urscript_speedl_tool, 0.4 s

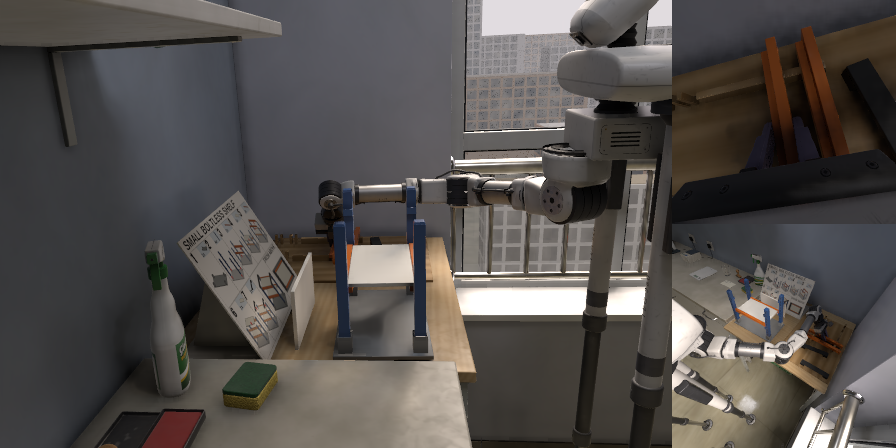R -23 543 1623, 5 82 57, 99 1 -10, 26. Base. Camera 579, -1 28 96, 100 5 0

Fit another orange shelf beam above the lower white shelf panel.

speedl(in_tool([0.007, 0.000, -0.009, 0.00, 0.00, 0.00]), a=5)
rq_move(223)
set_base([0.000, 0.000, 0.000])
